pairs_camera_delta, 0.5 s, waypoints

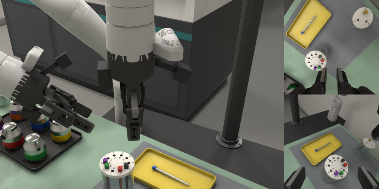R -116 50 654, 81 49 31, 21 25 -94, 85. L -16 53 559, 1 86 52, 10 51 -85, 17. Camera 1431, 0 -86 -51

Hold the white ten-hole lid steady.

R: position x=+5 y=+47 z=-1 rotation rx=+8.3 ry=+11.0 rz=-8.9 grip=+1 | L: position x=-20 y=+10 z=+23 rotation rx=-0.1 ry=-26.0 rz=-15.4
